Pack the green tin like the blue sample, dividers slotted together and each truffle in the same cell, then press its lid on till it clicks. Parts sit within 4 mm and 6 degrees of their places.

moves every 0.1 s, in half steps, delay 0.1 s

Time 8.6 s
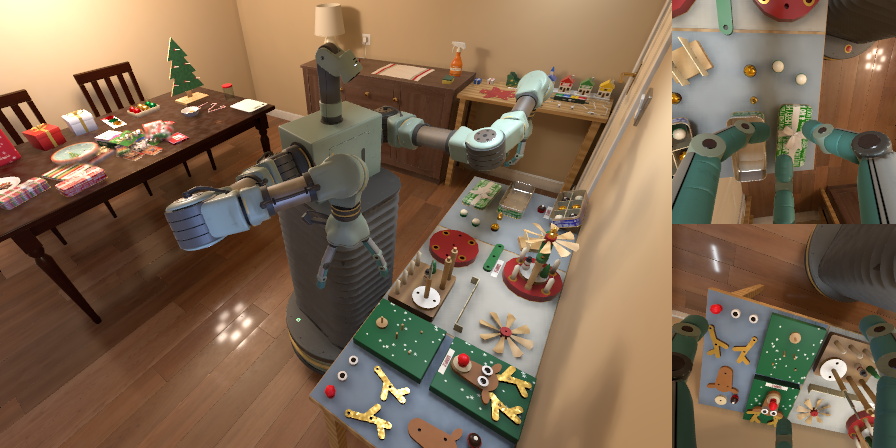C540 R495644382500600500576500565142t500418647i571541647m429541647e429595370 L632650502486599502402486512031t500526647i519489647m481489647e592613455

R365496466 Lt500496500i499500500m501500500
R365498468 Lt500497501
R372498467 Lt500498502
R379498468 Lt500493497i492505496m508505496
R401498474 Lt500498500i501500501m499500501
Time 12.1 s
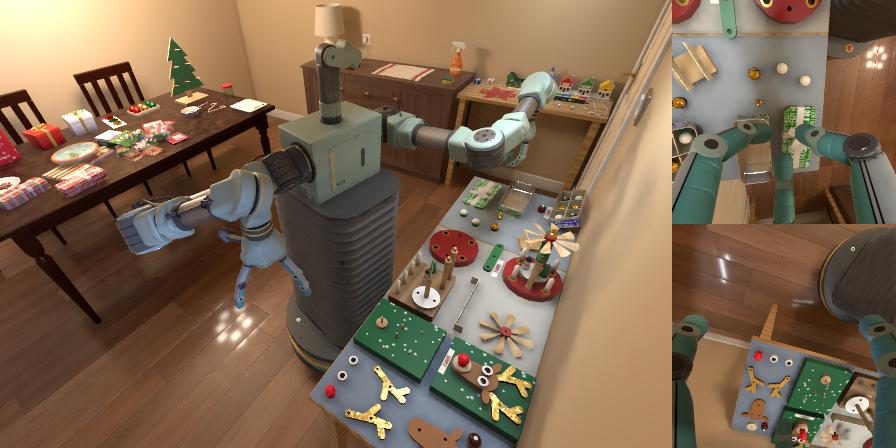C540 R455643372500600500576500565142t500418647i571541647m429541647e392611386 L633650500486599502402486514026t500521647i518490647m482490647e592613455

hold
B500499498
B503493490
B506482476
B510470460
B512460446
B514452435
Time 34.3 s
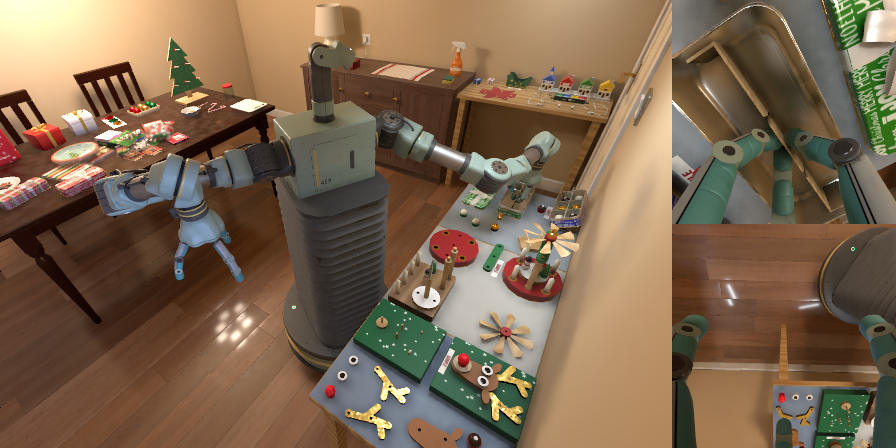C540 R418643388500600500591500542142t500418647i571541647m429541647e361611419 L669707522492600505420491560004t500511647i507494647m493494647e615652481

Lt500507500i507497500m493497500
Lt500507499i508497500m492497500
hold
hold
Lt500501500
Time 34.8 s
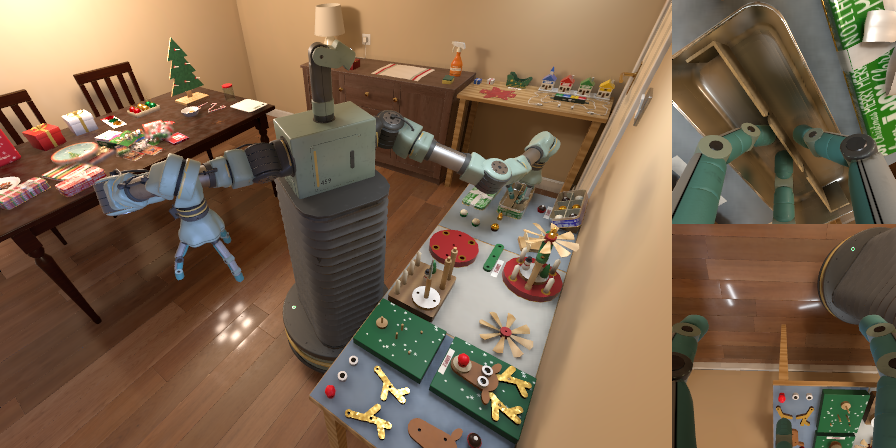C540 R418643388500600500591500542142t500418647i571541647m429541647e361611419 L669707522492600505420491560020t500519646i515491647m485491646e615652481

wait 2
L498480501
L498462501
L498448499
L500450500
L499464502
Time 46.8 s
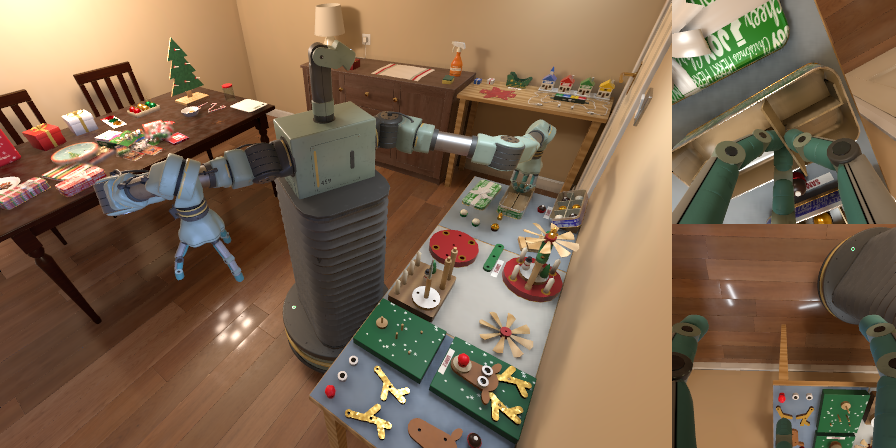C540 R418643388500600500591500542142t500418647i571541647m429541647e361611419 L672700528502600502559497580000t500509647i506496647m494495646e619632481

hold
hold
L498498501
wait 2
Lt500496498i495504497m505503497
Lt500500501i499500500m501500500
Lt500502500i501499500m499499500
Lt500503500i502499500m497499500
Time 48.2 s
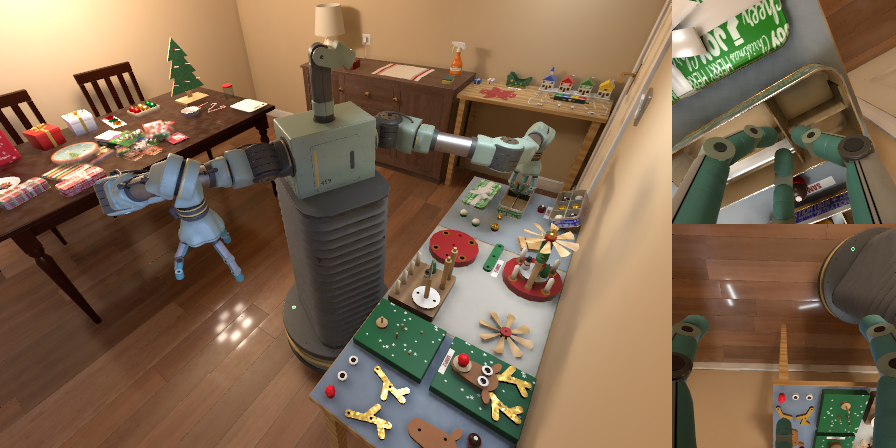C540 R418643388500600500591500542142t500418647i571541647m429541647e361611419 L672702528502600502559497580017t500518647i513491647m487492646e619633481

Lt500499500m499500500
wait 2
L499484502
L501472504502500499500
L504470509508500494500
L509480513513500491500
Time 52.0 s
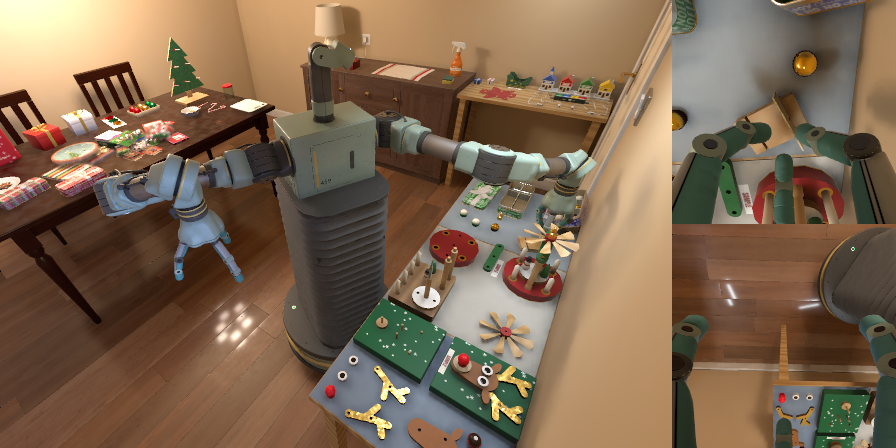C540 R418643388500600500591500542142t500418647i571541647m429541647e361611419 L664693460500600500598500480027t500521647i519489647m481489646e596620447

L500498500
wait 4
L501498504
hold
hold
hold
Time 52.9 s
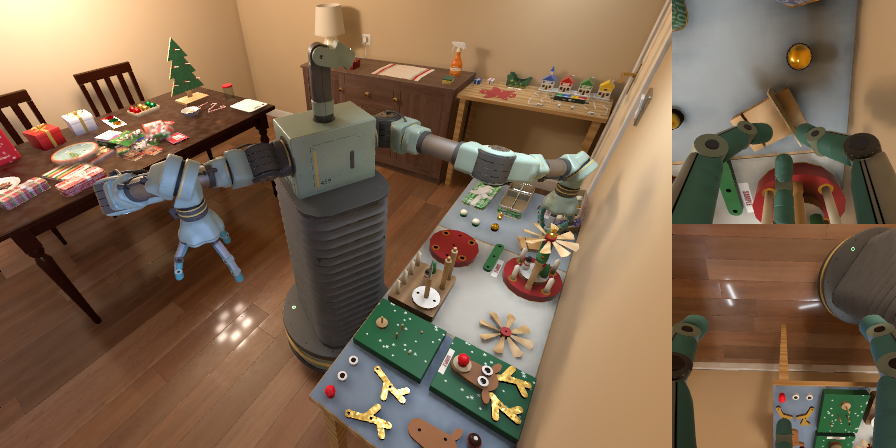C540 R418643388500600500591500542142t500418647i571541647m429541647e361611419 L664693459500600500597500478026t500521647i518490647m481489646e596620447

hold
L499514502
L499530502
L499546502
L499552502500502500500
L499546502
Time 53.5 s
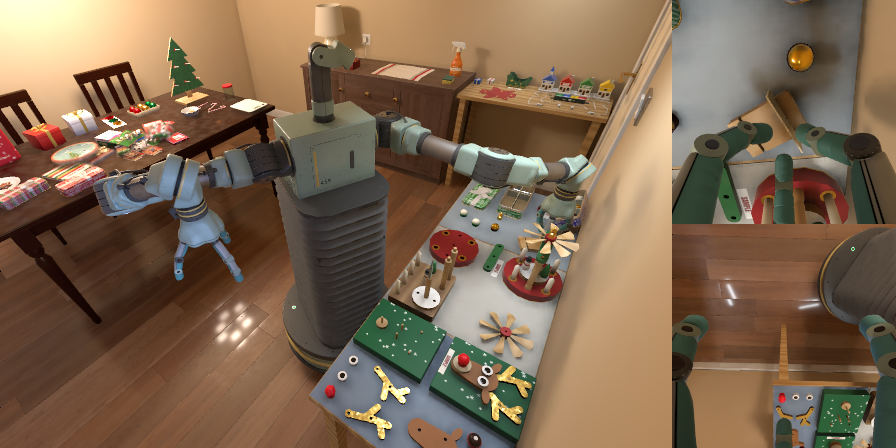C540 R418643388500600500591500542142t500418647i571541647m429541647e361611419 L664697459500600500597500478026t500521647i518490647m481489646e596623447

L499538502
hold
L499510504
hold
hold
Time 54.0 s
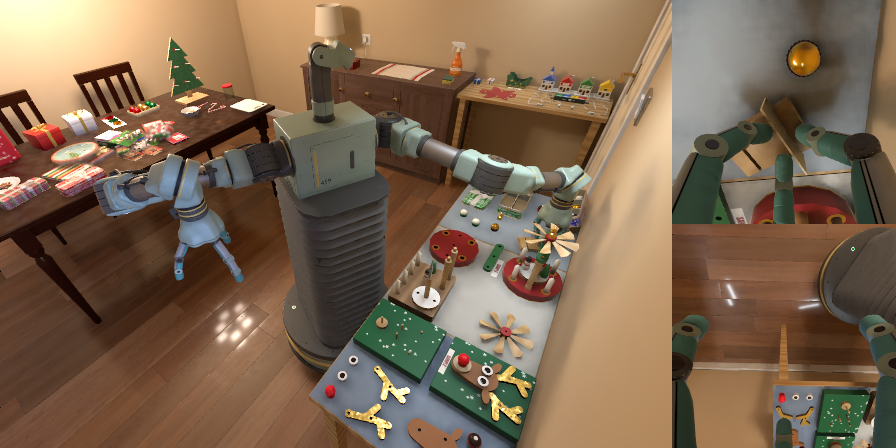C540 R418643388500600500591500542142t500418647i571541647m429541647e361611419 L664705459500600500597500477026t500521647i518490647m481489646e597628447

L499498502
hold
Lt500495500i495503500m503502501
hold
Lt500495500i495503499m504502500
Lt500495500i494503500m505503500
Lt500495500i495503500m505503500
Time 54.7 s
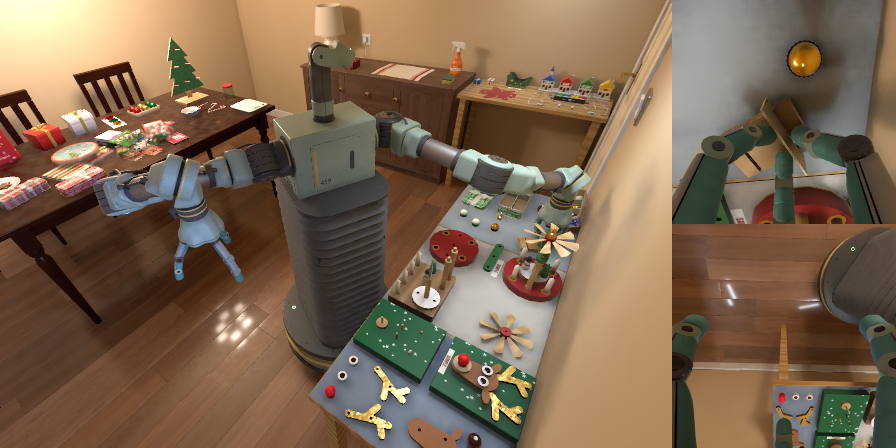C540 R418643388500600500591500542142t500418647i571541647m429541647e361611419 L664705459500600500597500477018t500516647i514492647m484491647e597628447

Lt500495500i495503500m505503500
Lt500495500i495503500m505503500
Lt500495500i495503500m505503500
Lt500500499i499501499m505503499
Lm506504499
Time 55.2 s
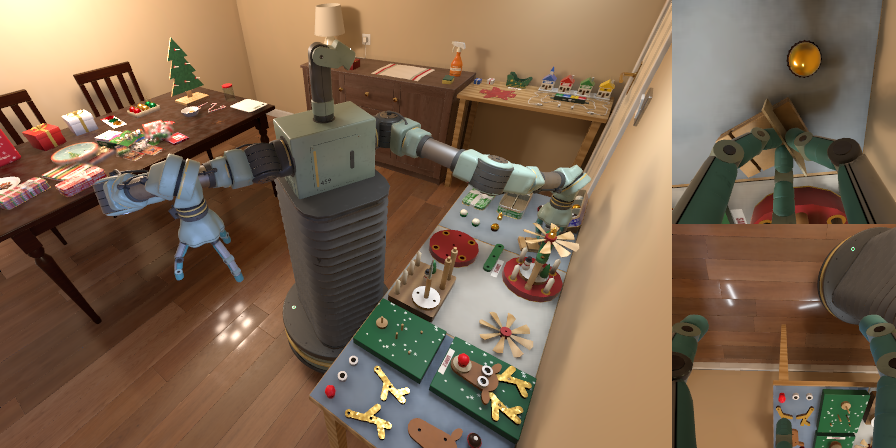C540 R418643388500600500591500542142t500418647i571541647m429541647e361611419 L664705459500600500597500477004t500510648i508495648m491494648e597628447

Lt500494497i494504496m505503497
Lt500490496i489507494m506504495
Lt500488495i488507493m508505494
Lt500490496i489507494
Lt500491496i490508494m508507495
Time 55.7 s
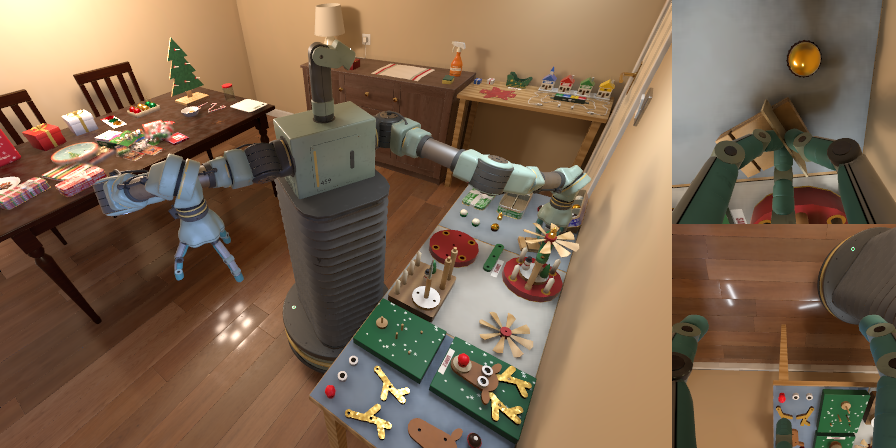C540 R418643388500600500591500542142t500418647i571541647m429541647e361611419 L664705459500600500597500477000t500509647i506495647m493495646e597628447

hold
hold
L499478502
L498458506500498500500
L500432523500490500500i491509494
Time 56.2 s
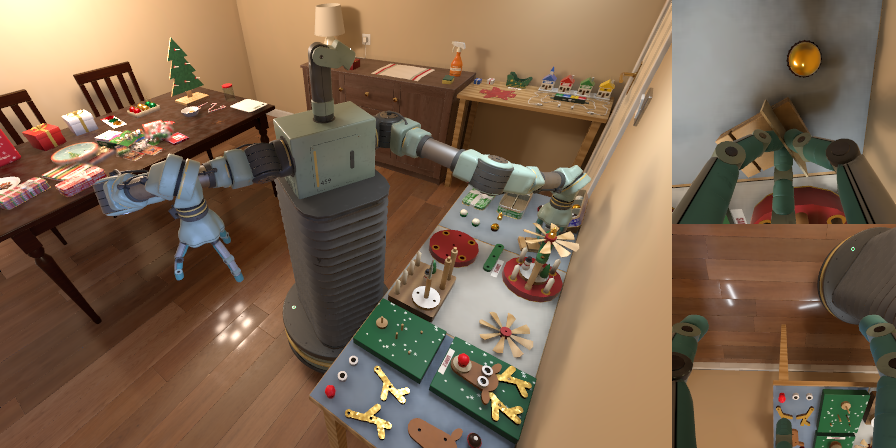C540 R418643388500600500591500542142t500418647i571541647m429541647e361611419 L664705459500600500597500477000t500509647i506495647m493495647e597628447

L499424549500480500500
L499438589500464500500
L497464621500450500500
L497488642500440500500
L498496648500436500500i491510493m507507495e542500544
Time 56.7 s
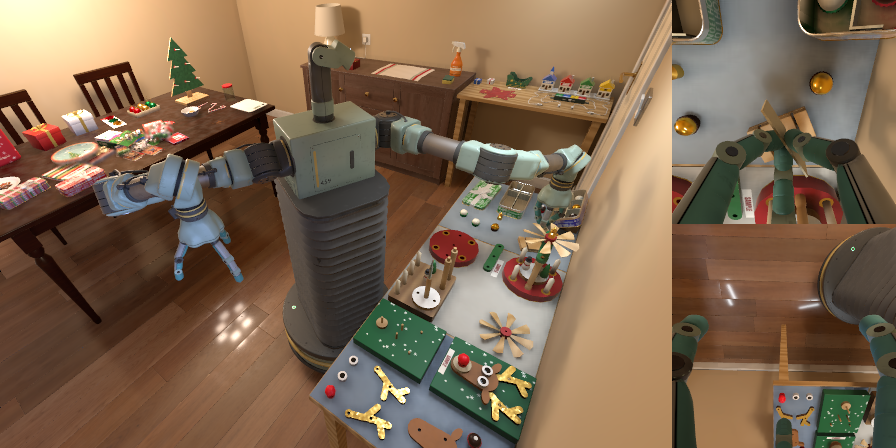C540 R418643388500600500591500542142t500418647i571541647m429541647e361611419 L663693470500600500600500493000t500509647i506496647m493495647e598620449

L497500650500434500500e546502552
L497498650500436500500
L496498646500438500500
L497498636500442500500
L496500609500454500500
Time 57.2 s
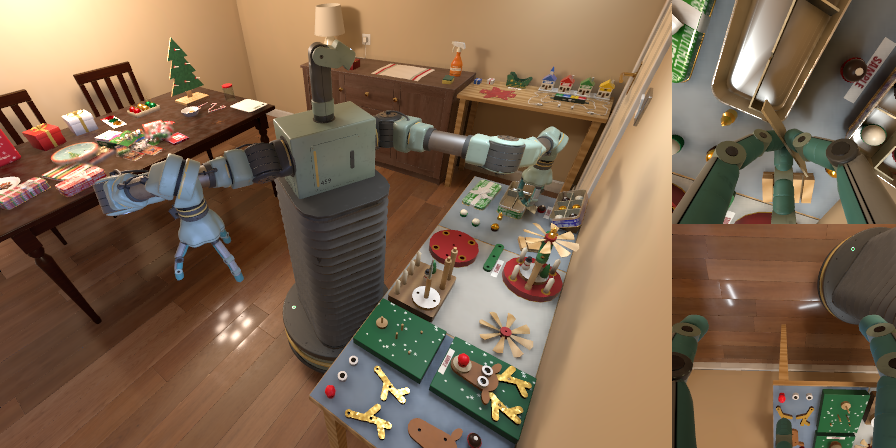C540 R418643388500600500591500542142t500418647i571541647m429541647e361611419 L663693500500600500593500537000t500509647i506496647m493496647e608620459

L498498578502466501500
L496498545
hold
L498498508500498500500
hold
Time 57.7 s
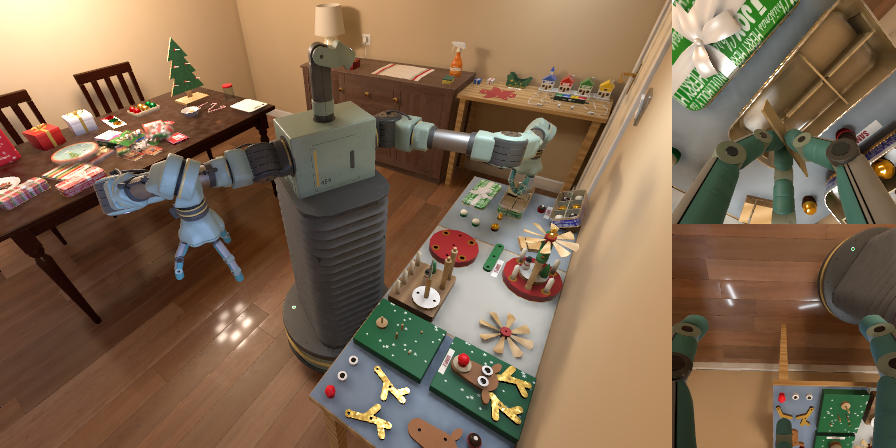C540 R418643388500600500591500542142t500418647i571541647m429541647e361611419 L663693515500600500582500558000t500509647i506496647m493496647e613621467

hold
Li492511493m506507495
L498504501501500498500
L498516501
L498524501501498496500
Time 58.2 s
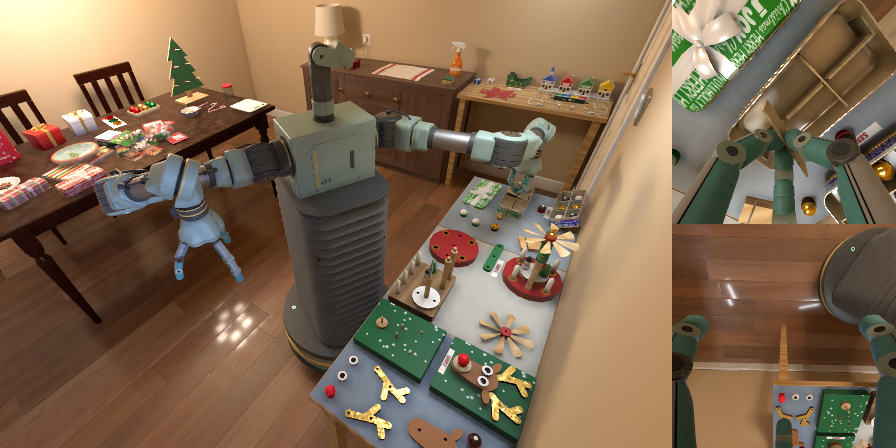C540 R418643388500600500591500542142t500418647i571541647m429541647e361611419 L663693516500600500581499558000t500509647i506496647m493496646e613622468

L498524501501496498500
L498518501501490498500
L500512500500480500500m505507496
L500506500500470500500
L500504500500462500500
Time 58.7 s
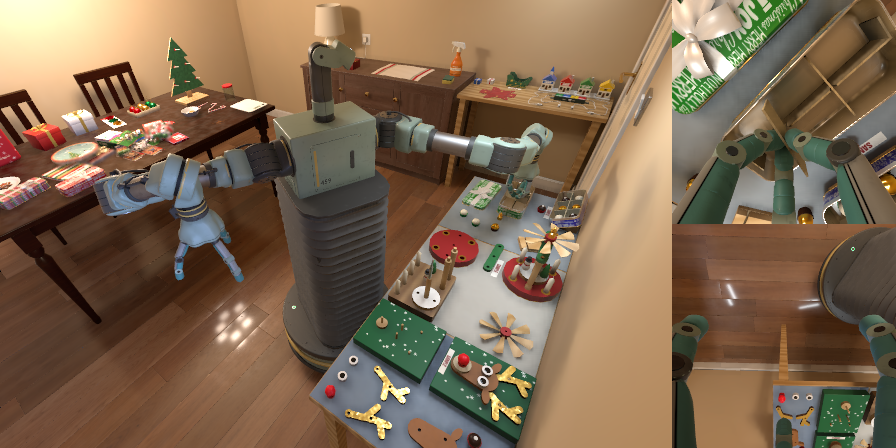C540 R418643388500600500591500542142t500418647i571541647m429541647e361611419 L662698516501600501577498564000t500509647i506497647m493496646e613626467

L500502500500462500500
L500502500500466500500
L500504500500476500500
L498510501
L498514501
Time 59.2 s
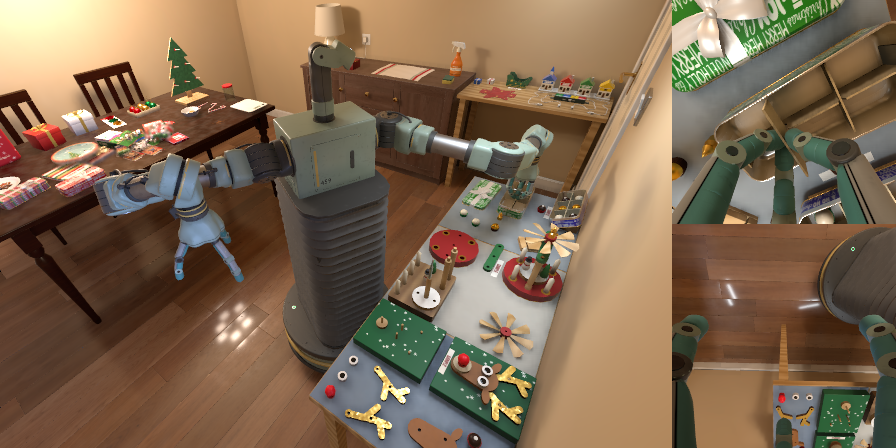C540 R418643388500600500591500542142t500418647i571541647m429541647e361611419 L663699515501600502561498580000t500509647i506497647m493496646e612629467

L498518501
L499514502
L499508502
hold
hold
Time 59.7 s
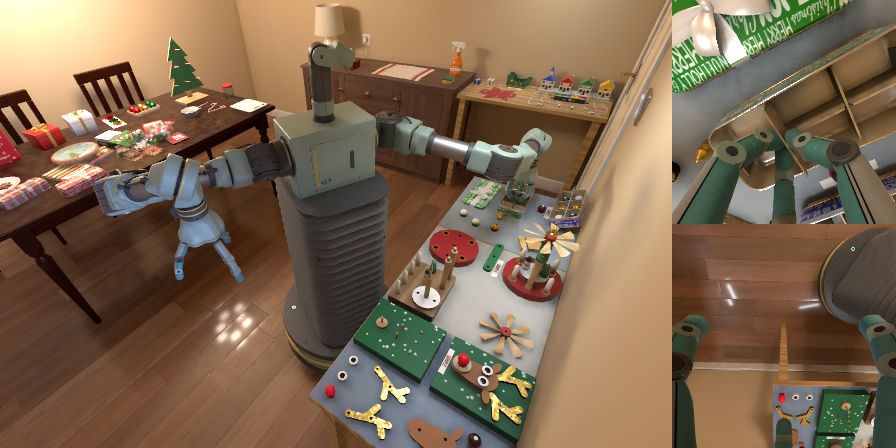C540 R418643388500600500591500542142t500418647i571541647m429541647e361611419 L663702515501600502560498580000t500509647i506497647m493496646e612632467

Lt500495498i496505497m502503498
Lt500499500i499500500m501500500
Lt500502500i501499500m499499500
Lt500503500i503499500m498499500
Lt500504499i504499499m496499499
Lt500508500i509497500m493497500
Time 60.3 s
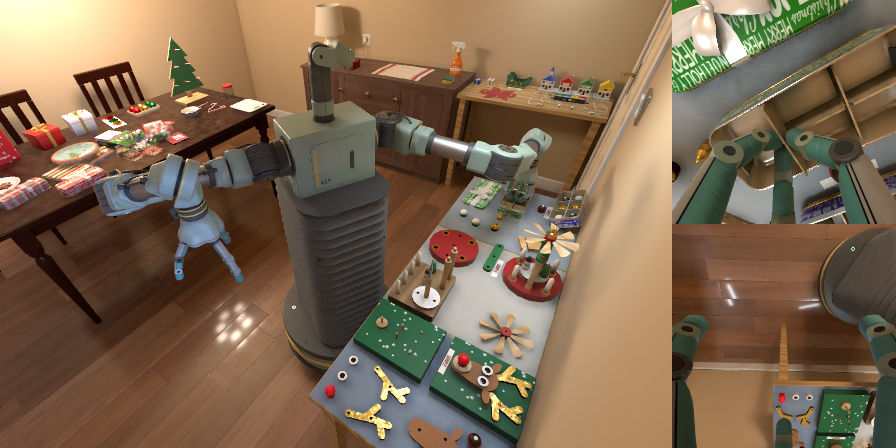C540 R418643388500600500591500542142t500418647i571541647m429541647e361611419 L663702515501600502560498580005t500511647i507494647m491494647e612632467

Lt500508500i507497500
Lt500507500
Lt500505500
Lt500502500
Lt500498500
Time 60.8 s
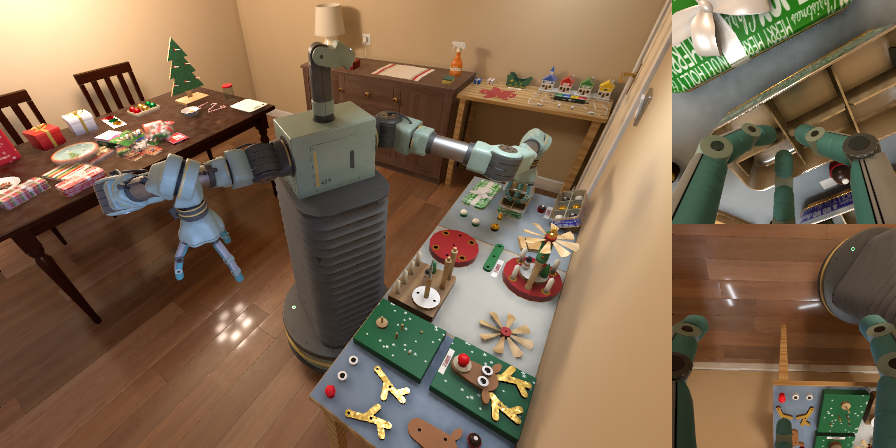C540 R418643388500600500591500542142t500418647i571541647m429541647e361611419 L663702515501600501560498580021t500520646i515491647m485491647e612632467

hold
Lt500497501
hold
Lt500499500
hold
hold
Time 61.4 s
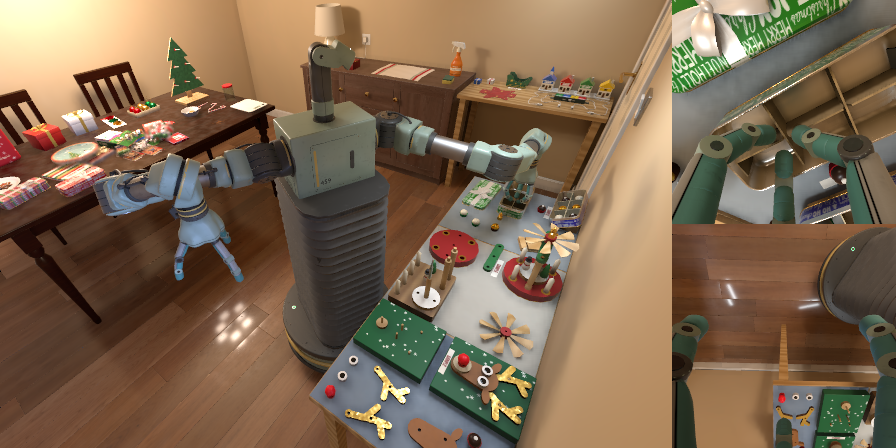C540 R418643388500600500591500542142t500418647i571541647m429541647e361611419 L663702515501600502560498580018t500517647i515491647m485491647e612632467

hold
hold
L498500499
Lt500501500
hold
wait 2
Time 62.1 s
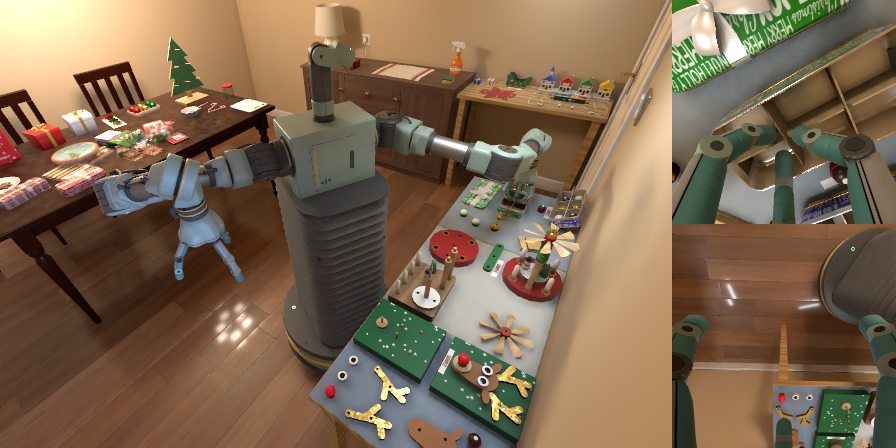C540 R418643388500600500591500542142t500418647i571541647m429541647e361611419 L662702515501600502560498580019t500518646i515491647m485491647e612632467

L499484502
L501474504502500499500
L506470510508500494500
L509482515513500489500t500499500
L509498515
L506512510508500494500
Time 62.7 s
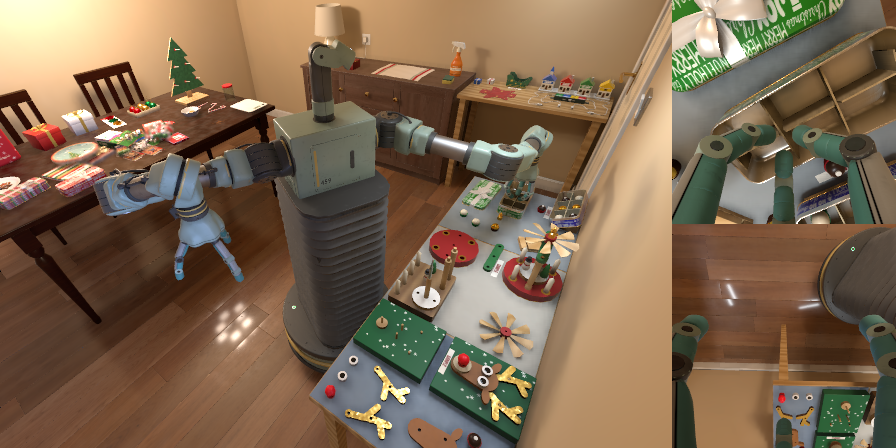C540 R418643388500600500591500542142t500418647i571541647m429541647e361611419 L663699516504600505560494580019t500518646i515491647m485491647e611631465

L503520505
L499522502
hold
L499506502
L499504502
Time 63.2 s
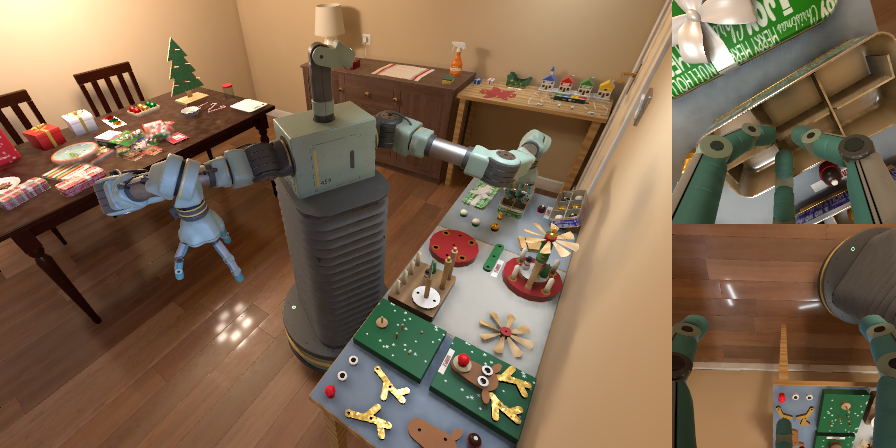C540 R418643388500600500591500542142t500418647i571541647m429541647e361611419 L664702517506599508559490580018t500517646i515492646m485492647e610635465

hold
Lm500499500
hold
L499494502
L499476502
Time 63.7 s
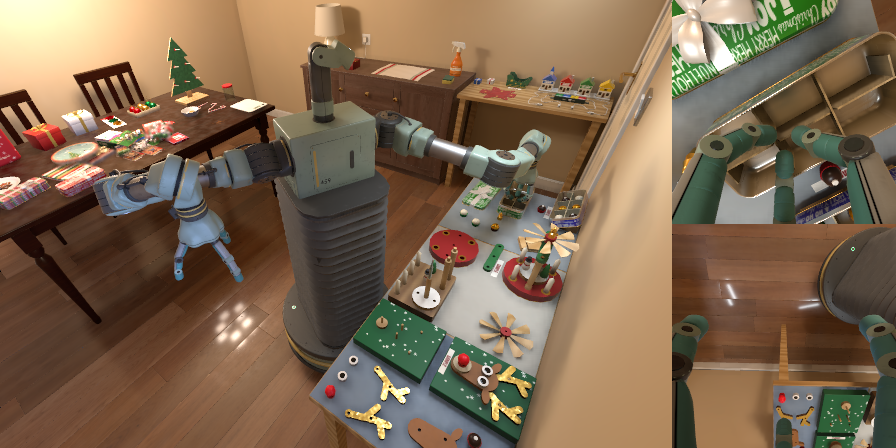C540 R418643388500600500591500542142t500418647i571541647m429541647e361611419 L664702517506599508559490580018t500517646i515492646m485492646e611635465

L504456501500510500500
L509438498500530500500
L513440497500554500500
L518456494502574501500
L522476494501588502500
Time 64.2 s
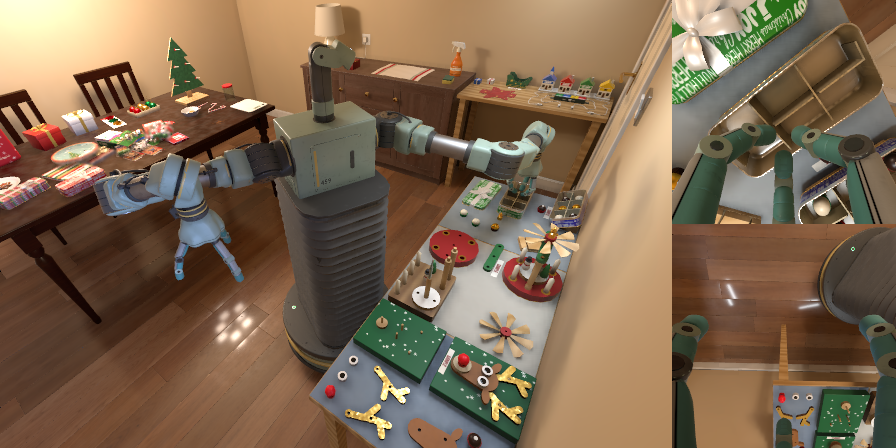C540 R418643388500600500591500542142t500418647i571541647m429541647e361611419 L666693517508599507573490568018t500517646i515492647m485491646e611628465

L525492492501594502500
L527498493501596502500
L527500493502596501500
L525500492504596501500
L525500492504596501500
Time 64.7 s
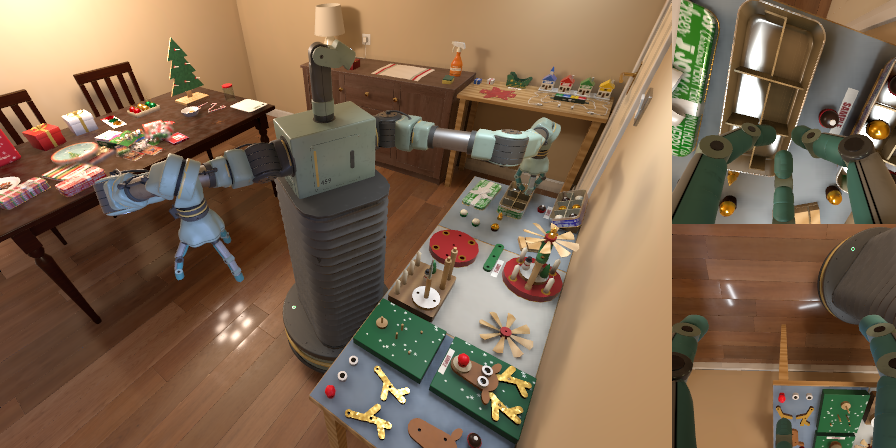C540 R418643388500600500591500542142t500418647i571541647m429541647e361611419 L671692515509600503599490509018t500517646i515492647m485491646e613620468

L525500492504596501500
L527500493502596501500
L527500493502596499500
L527500493502596499500
L525500492502596499500
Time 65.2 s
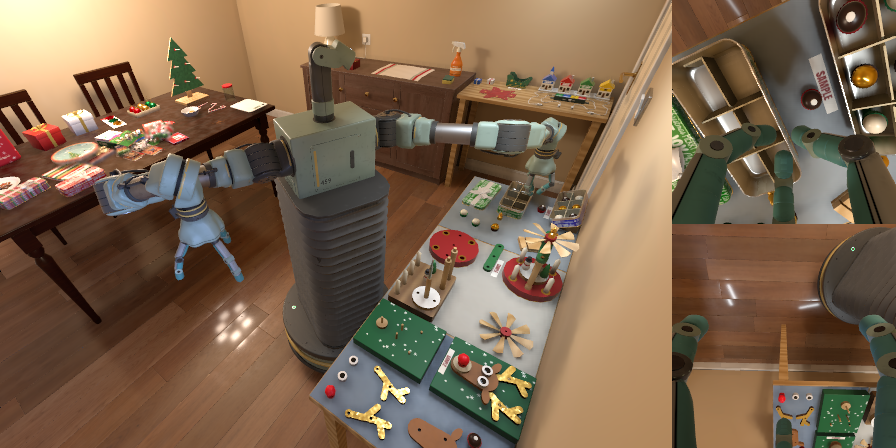C540 R418643388500600500591500542142t500418647i571541647m429541647e361611419 L677692513509600499583491445018t500517646i515492647m485491646e616615474

L525500492502596499500
L525500492502596499500
L527500493502596499500
L525502492501592496500
L525504492501588496500
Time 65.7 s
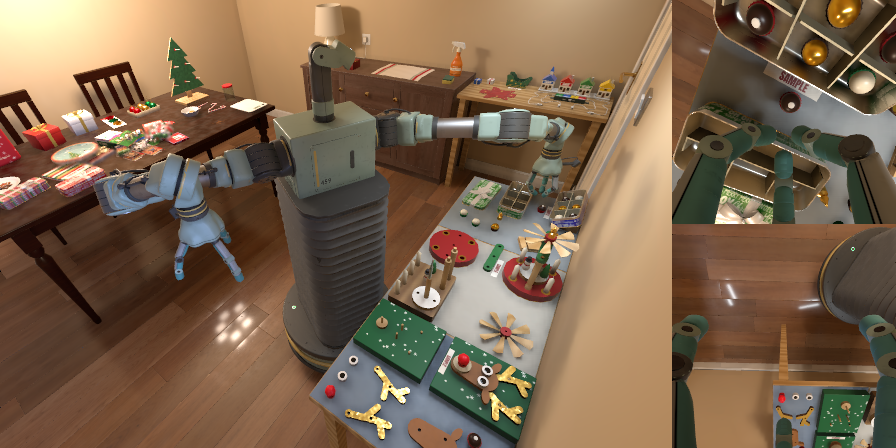C540 R418643388500600500591500542142t500418647i571541647m429541647e361611419 L682693511508600495530493405018t500517646i515492647m485491646e619611482

L520510493501574498500
L513518497501552498500
L506520500501528498500
hold
hold
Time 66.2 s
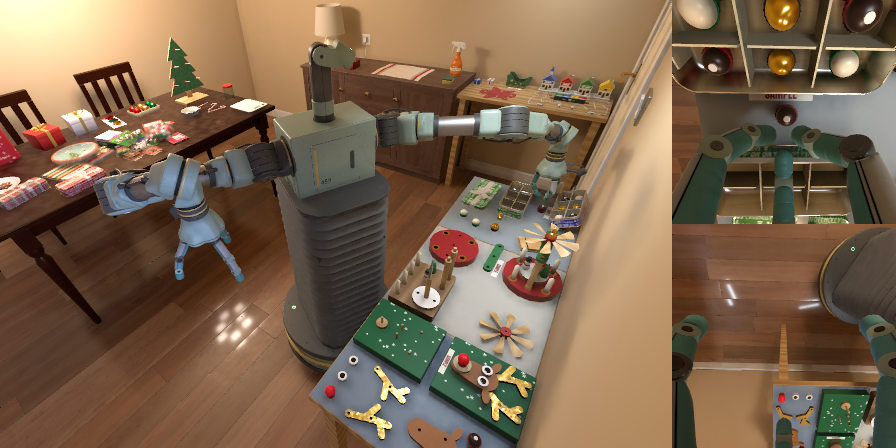C540 R419643388500600500591500542142t500418647i571541647m429541647e361611419 L686696510507599492489493401018t500517646i515492647m485491646e622611488

hold
L498498501500500500500
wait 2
Lt500491500i499500502m500501502
Lt500476498i497499504m501501505
Lt500462491i498497507m496498508
Lt500462486i497497505m500500506
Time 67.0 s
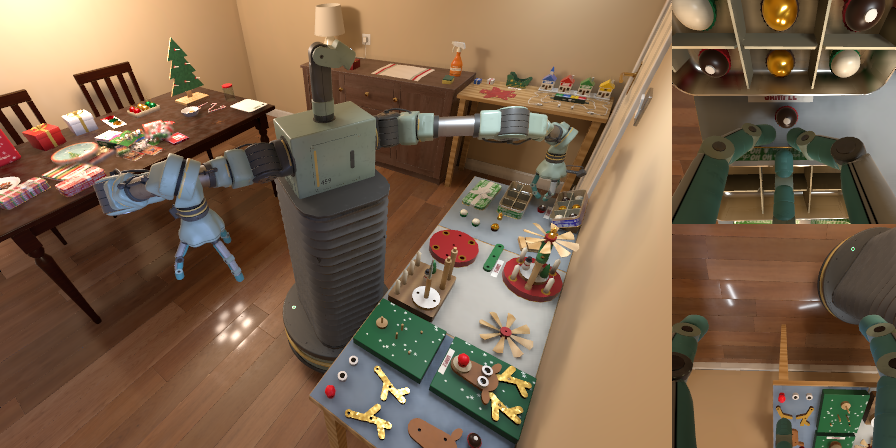C540 R419643388500600500591500542142t500418647i571541647m429541647e361611419 L686697510507599492488493401012t500507647i515491649m485491649e622612488

Li504495505m501502503
Li499499502
Lt500493494i498501501m502502500
hold
Lt500507505
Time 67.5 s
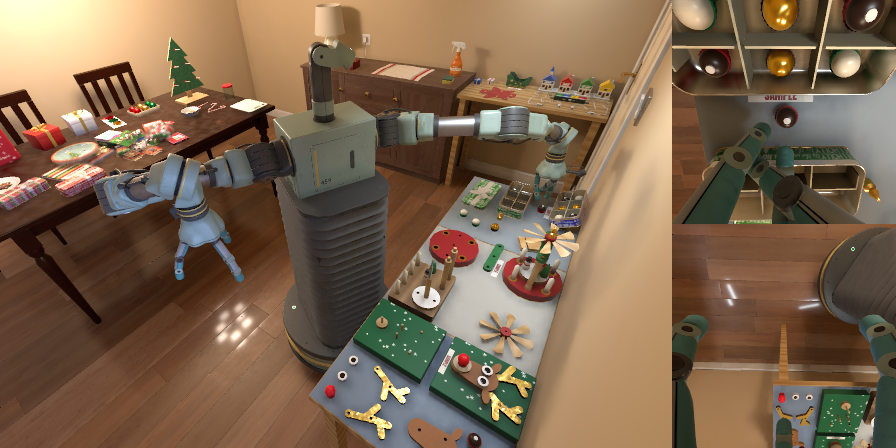C540 R418643388500600500591500542142t500418647i571541647m429541647e361611419 L686697510507599492488493401030t500469632i515486656m484492655e622612488

Lt500511508
Lt500511507
Lt500512507
Lt500513507
Lt500513506
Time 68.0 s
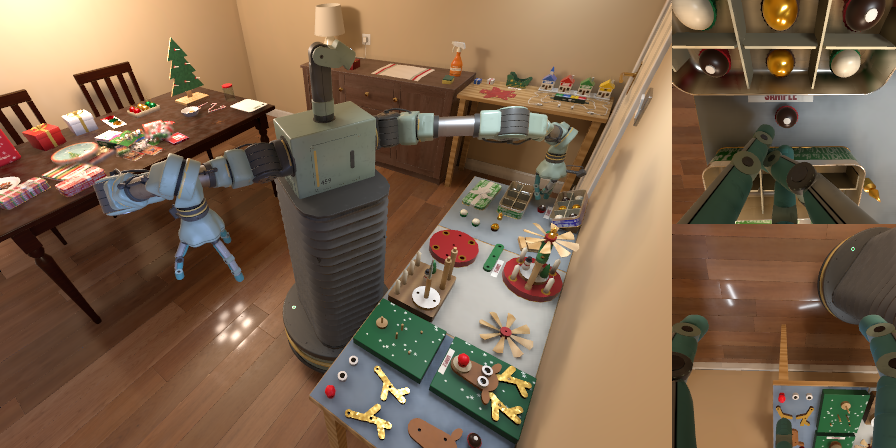C540 R418643388500600500591500542142t500418647i571541647m429541647e361611419 L686697510507599492488493401021t500480639i513488656m485492655e622612488

Lt500513505
Lt500514505
Lt500514504
Lt500514504
Lt500514503
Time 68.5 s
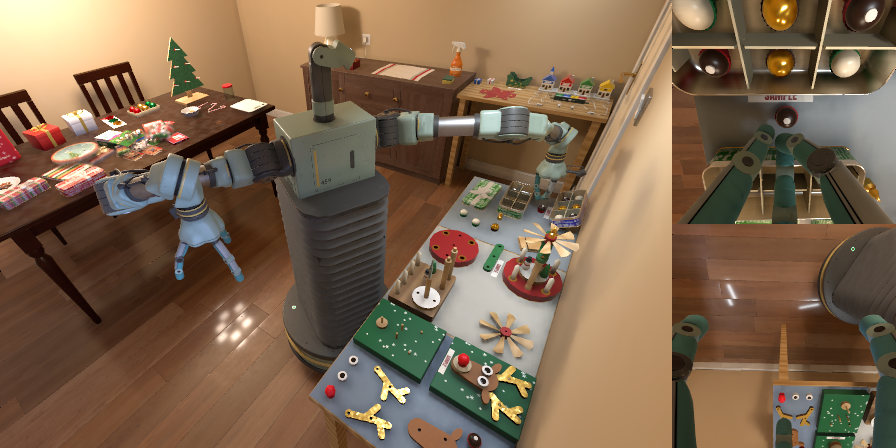C540 R418643388500600500591500542142t500418647i571541647m429541647e361611419 L686697510507599492488493401008t500501648i513488656m485492655e622612488

Lt500514502
Lt500514501
Lt500512499
Lt500510497
Lt500510497m498497499
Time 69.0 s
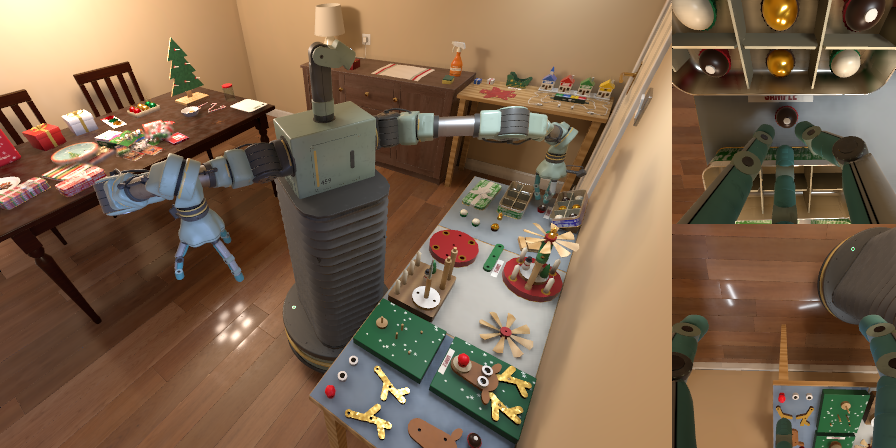C540 R418643388500600500591500542142t500418647i571541647m429541647e361611419 L686697510507599492488493401022t500522651i513488656m485492655e622612488

Lt500505497m504501498
Lt500502498m505502497
Lm508504496
Lt500499499m507504496
Lt500498499m506504496
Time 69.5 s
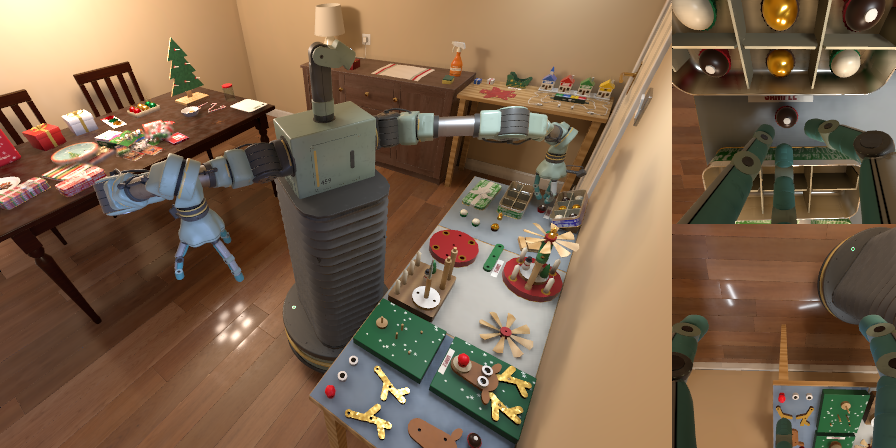C540 R418643388500600500591500542142t500418647i571541647m429541647e361611419 L686697510507599492488493401024t500530647i513488656m490494652e622612488

Lt500499499m506503496
Lt500501500m505503496
Lm505503496
Lm504503495
Lm504502495
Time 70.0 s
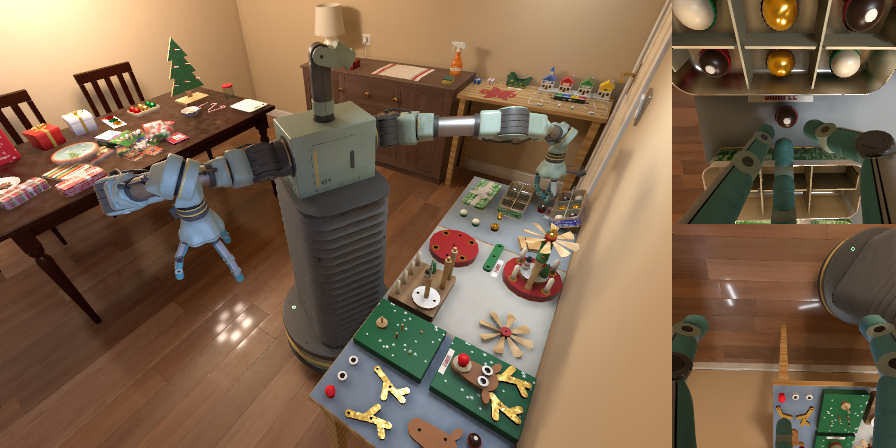C540 R418643388500600500591500542142t500418647i571541647m429541647e361611419 L686697510507599492488493401017t500529646i513488656m498499646e622612488

Lm504502495
Lm504502495
Lm504502494
Lm503502494
Lm503502494
Lm503502494
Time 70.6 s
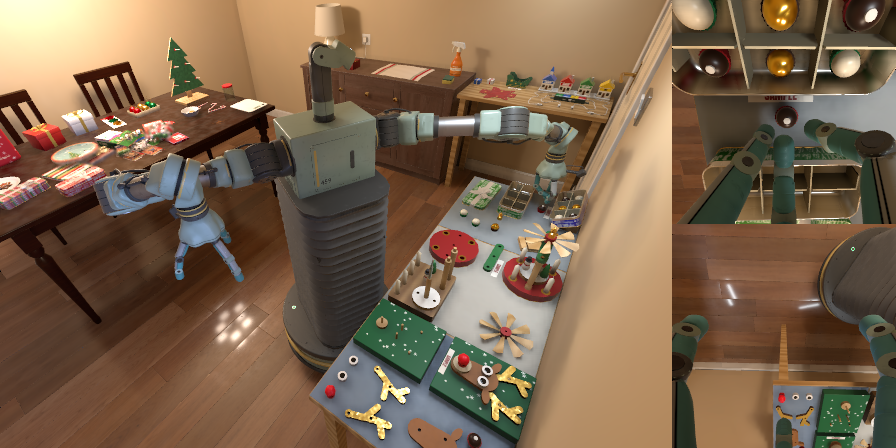C540 R418643388500600500591500542142t500418647i571541647m429541647e361611419 L686697510507599492488493401020t500530646i513488656m506503635e622612488

Lm503502494
Lm502501495
hold
hold
L496512501
L495528503
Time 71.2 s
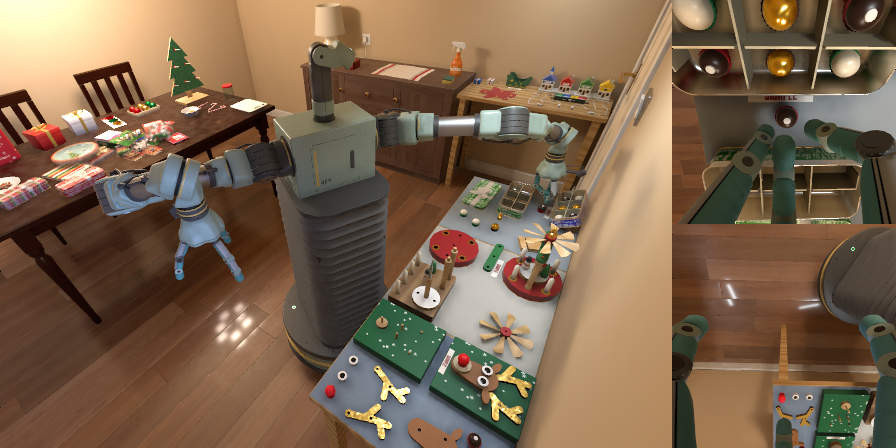C540 R418643388500600500591500542142t500418647i571541647m429541647e361611419 L686697510507599492488493401023t500530646i513488656m510506627e622612488

L495546503499500502500
L495554503
L497548503
L498536501
L498518501
